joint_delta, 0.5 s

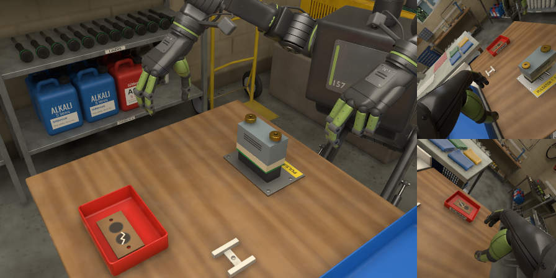R joints 128 44 -108 95 -96 79 -117, 548 -236 1004, 1 0 -100, 97 -24 1, 70, tips 15 4 124, 24 90 125, 6 90 125, -10 40 66, -22 39 60. L joints 120 47 -84 119 93 -80 54, 408 108 1008, 0 -1 -100, -92 39 0, 70, tips 15 -4 124, 24 -89 125, 6 -89 125, -10 -40 66, -21 -39 59. Torso joints 248. Base. Camera 1013 278 1416, -61 -52 -60, -65 76 0

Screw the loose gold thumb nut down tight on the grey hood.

Rt500500500i500500500m500501500r500500500l500500500 L509558494526484458538499t500500500i500500500m500500500r500500499l499500500
